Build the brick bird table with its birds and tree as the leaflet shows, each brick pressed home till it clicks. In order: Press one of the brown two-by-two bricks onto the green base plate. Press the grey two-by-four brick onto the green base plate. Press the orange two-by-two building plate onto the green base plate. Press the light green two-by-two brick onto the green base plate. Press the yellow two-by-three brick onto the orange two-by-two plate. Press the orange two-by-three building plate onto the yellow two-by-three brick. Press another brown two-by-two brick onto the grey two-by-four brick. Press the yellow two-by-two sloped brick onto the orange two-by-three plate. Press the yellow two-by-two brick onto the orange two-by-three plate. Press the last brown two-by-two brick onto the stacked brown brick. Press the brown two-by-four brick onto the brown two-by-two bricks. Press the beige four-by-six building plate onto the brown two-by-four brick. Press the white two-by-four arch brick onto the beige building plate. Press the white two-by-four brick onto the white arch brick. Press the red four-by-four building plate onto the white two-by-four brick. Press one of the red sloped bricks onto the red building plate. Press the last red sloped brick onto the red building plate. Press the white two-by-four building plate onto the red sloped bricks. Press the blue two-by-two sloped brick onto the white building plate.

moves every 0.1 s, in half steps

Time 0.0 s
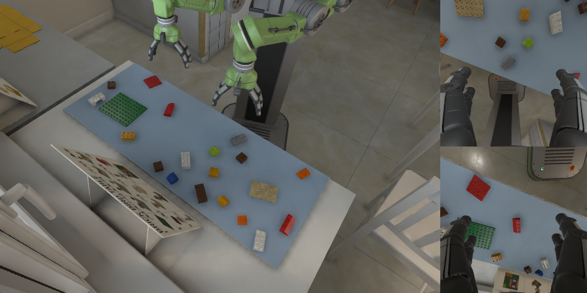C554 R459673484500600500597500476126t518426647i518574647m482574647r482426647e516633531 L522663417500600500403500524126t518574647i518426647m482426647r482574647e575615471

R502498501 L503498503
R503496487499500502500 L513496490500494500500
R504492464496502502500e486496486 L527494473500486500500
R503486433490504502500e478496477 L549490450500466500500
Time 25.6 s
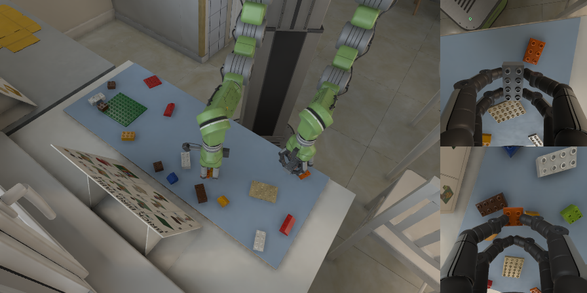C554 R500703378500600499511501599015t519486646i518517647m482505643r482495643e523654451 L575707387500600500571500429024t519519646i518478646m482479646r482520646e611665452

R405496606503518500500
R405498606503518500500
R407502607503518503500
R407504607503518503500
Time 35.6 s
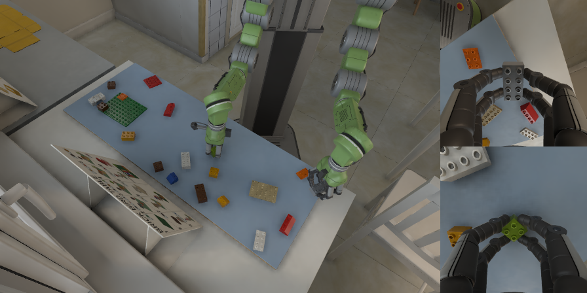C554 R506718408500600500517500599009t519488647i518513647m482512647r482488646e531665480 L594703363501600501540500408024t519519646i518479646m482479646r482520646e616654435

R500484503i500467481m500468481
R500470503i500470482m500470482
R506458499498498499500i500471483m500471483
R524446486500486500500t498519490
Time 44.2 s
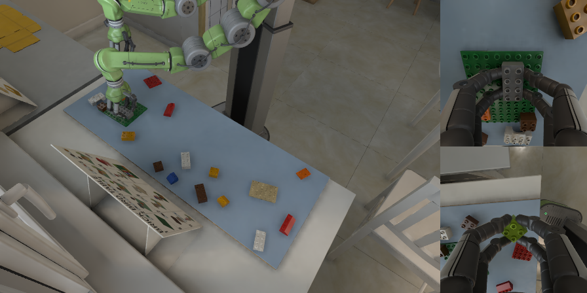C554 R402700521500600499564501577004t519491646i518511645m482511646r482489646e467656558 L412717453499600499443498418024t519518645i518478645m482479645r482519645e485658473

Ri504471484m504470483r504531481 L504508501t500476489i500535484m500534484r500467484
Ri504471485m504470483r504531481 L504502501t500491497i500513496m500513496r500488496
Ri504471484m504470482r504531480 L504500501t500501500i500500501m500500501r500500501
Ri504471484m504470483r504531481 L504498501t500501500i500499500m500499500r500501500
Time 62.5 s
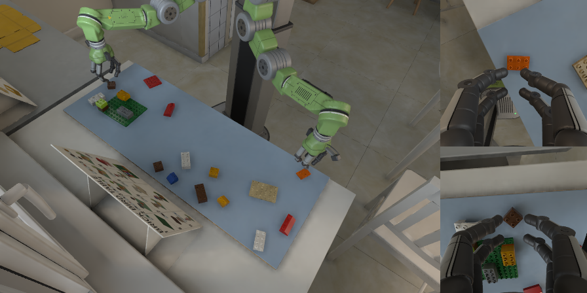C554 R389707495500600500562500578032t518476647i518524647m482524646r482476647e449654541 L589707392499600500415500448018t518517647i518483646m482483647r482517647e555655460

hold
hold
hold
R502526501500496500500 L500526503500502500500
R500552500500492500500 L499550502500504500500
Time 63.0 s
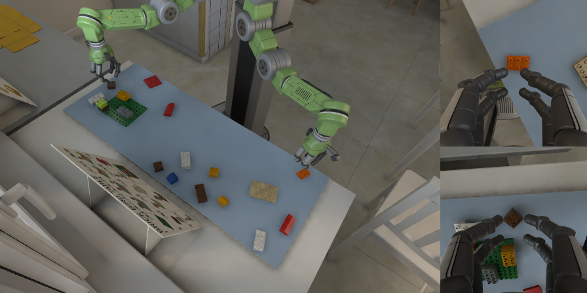C554 R389709495500600500562500579032t518476647i518524647m482524646r482476647e449655541 L589709392499600500414500448018t518517647i518483646m482483647r482517647e555656460

R500552500 L499550502
R499536502t500503500i500497500m500498500r500503500 L500534500
R500524503t500505500i500495500m500495500r500505500 L500520503498500499500
R500512503t500505500i500495500r500505500 L502510504t500497500i500502500m500503500r500496500
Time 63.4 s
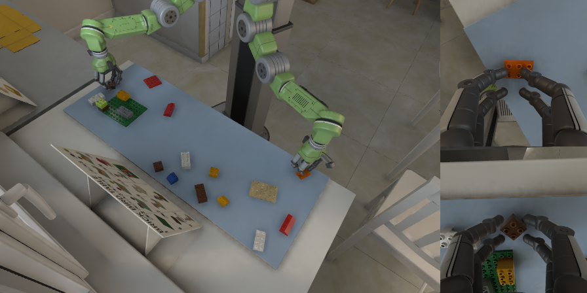C554 R389718494500600500560499580027t518479647i518522647m482522646r482478647e449658541 L589717392500600500414500450017t518517646i518483646m482483647r482517647e555659461

Rt500505500i500495500m500495500r500505500 L502506504t500495500i500505500m500506500r500494500
Rt500505500i500495500m500495500r500505500
Rt500505500i500495500m500495500r500505500 Lt500495498i500508497m500508497r500492497
Rt500505500i500495500m500495500r500505500 Li500509496m500507496r500493496
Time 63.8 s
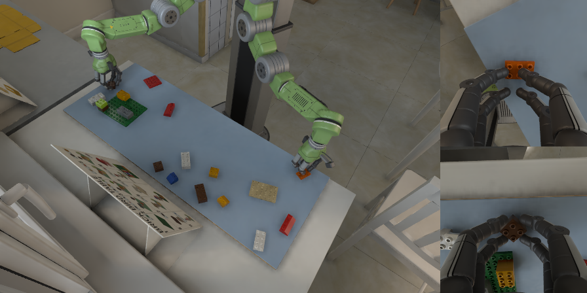C554 R388718494500600500560500580015t518485647i518517647m482516647r482484647e450658541 L589718392500600499414500450013t518513647i518485647m482489646r482511647e555660461

Rt500505500i500495500m500495500r500505500 Lm500505497
Rt500505500i500495500m500498500r500505500 Li500508497r500498499
Rt500505498i500492497m500492497r500508497
Rt500517491i500475487m500475487r500525487
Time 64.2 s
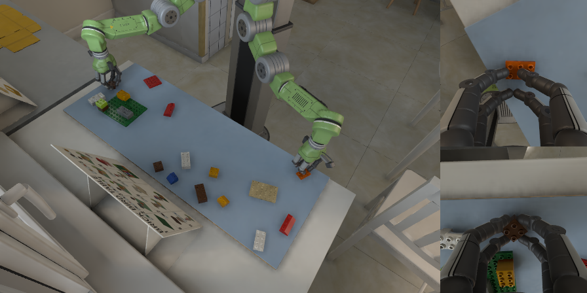C554 R389718494500600500560500580009t518489647i518514647m482514647r482487647e450658541 L589718392500600500414500449011t518512645i518485646m482493644r482507644e555660461

R502494501t500527483i500461474m500461475r500538475
R502484501t500529481i500459471m500459471r500541471
R502470501t499527483i500461472m500461473 L499496502
R503460500t498525484 L499486502
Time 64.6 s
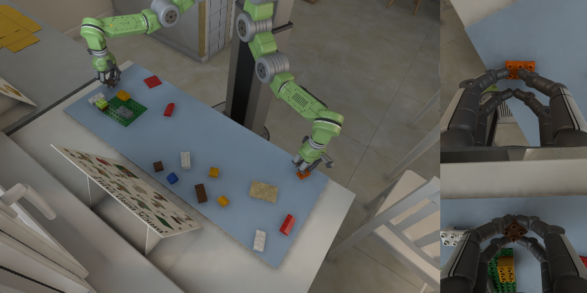C554 R389715494500600500560500580002t520493644i518511645m482511645r482490645e450657541 L589718392500600500414500450007t518512645i518488645m482493644r482507644e555660461

R510448485500508500500r500539472 L500472503t500496499i500507498m500503499r500497499
R522442464500520500500 L500462503i500508498m500504499r500496499
R534444440500536500500 L500472503t500494498i500509497m500505498r500495498
R545452418498548499500 Lt500493498i500510496m500506498r500494498
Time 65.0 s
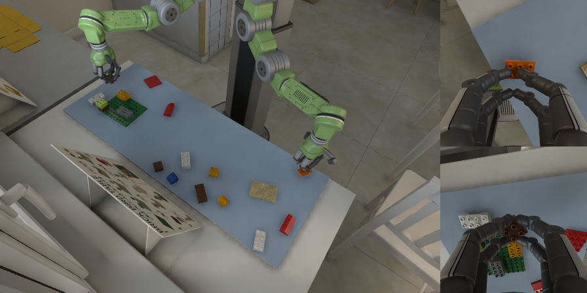C554 R393704487499600500571501571002t520493644i518511645m482511645r482489645e450653537 L589712392500600500414500450007t518512646i518489646m482493644r482506644e555657461

R550470404500554497500 Lt500492497i500511495m500507497r500493497
R553486401500556497500 Lt500491496i500512494m500508496r500492496
R554502402500554500500 Lt500490495i500514493m500509495r500491495
R552514405499550502500 Lt500489495i500515493m500510495r500489495
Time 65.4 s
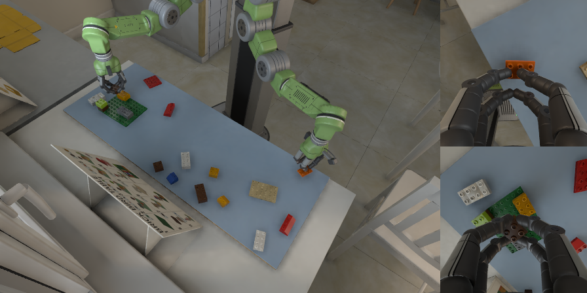C554 R404700466500600501593500537002t520492644i518511645m482511645r482489645e451650525 L589712392500600500414500450007t518512646i518489646m482494643r482506644e555657461

R544522422497536500500 Li500516492m500511495r500488495
R533524441497522500500 Lt500488494i500518491m500512494r500487494
R522520464497510500500 Lt500487494i500519491m500513494r500486493
R512514482 Li500518491r500487493
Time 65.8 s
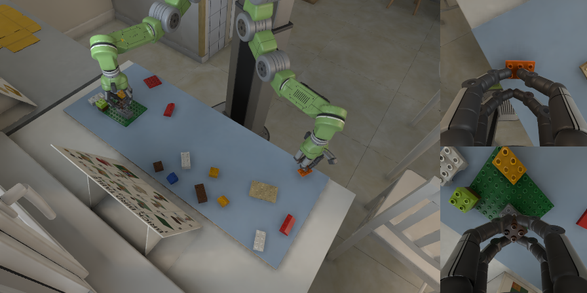C554 R412705452500600501598500519002t520492644i518511645m482511645r482489645e453649517 L589712392500600500414500450007t518512646i518489646m482494643r482505644e555657461

hold
hold
Lt500488494i500517491m500512494r500489494
R499500502
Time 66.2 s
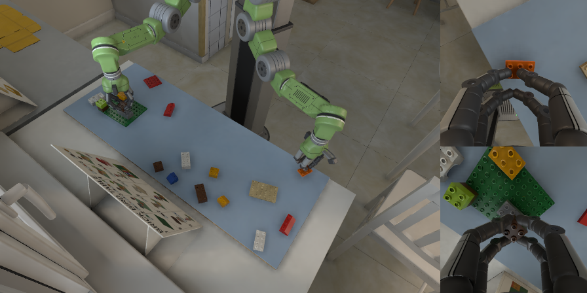C554 R413706451500600500598500519002t520492644i518511645m482511645r482489645e453649517 L589712392500600500414500450007t518512646i518489646m482494644r482505644e555657461

Rt497525485i501461473m501461473r501540472 Li500516492
Ri501461473m501461473r501540472
R501500506i501461473m501461473r501540472e497512497 Li500518491r500488494e501510496
R500510510498494499500i501461473m501461473r501540472
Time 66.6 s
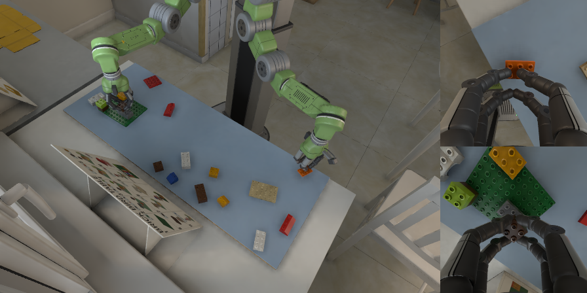C554 R412706451500600500598500519002t520492645i518511645m482511645r482489645e453650517 L589712392500600500414500450007t518512646i518489646m482494644r482505644e555658461

R497522516498490496500i501461473m501461473r501540472
R498520512i502461473m502461473r502540472
R499518507i502461473m502461473r502540472
R500510503i502461472m502461472r502540471
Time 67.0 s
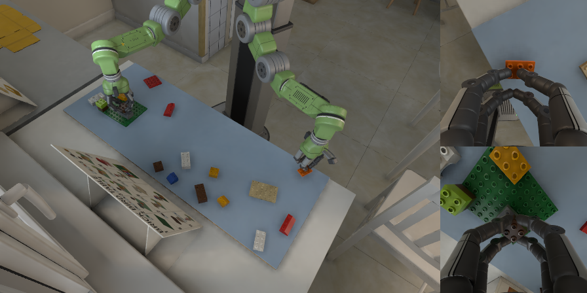C554 R412711453502600499597499524002t520492645i518511645m482511645r482489645e453653518 L589712392500600500414500450007t518512646i518489646m482494644r482505644e555659461

R502508501i502461472m502461472r502540471
Ri502461473m502461473r502540472
Ri502461473m502461473r502539472
Ri502461473m502461473r502539472
Ri502461473m502461473r502540472
Ri502461472m502461472r502540471
Ri502461472m502461472r502540471
R500502503i502461472m502461473r502539472
